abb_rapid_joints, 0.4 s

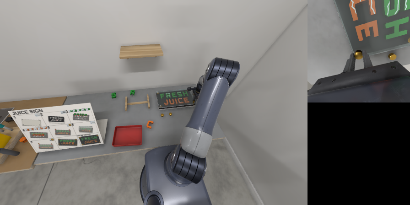R joints 32 57 72 0 51 58, 514 -285 56, 0 -1 -100, 100 1 0, 24. Torso joints 590. Base. Head -8 52. Camera 16 142 749, 61 -8 -79, -14 -99 0
MoveAbsJ [32.1,56.5,71.6,-0.3,51.4,57.6], vmax, fine, tool0;
g_MoveTo 24.5;
Set_torso [590.3];
Set_base [0.0,0.0,0.0];
Set_head [-8.0,52.1];

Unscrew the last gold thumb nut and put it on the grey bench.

MoveAbsJ [32.1,56.6,71.4,-0.2,51.9,6.1], vmax, fine, tool0;
g_MoveTo 14.6;
Set_head [-7.9,52.1];
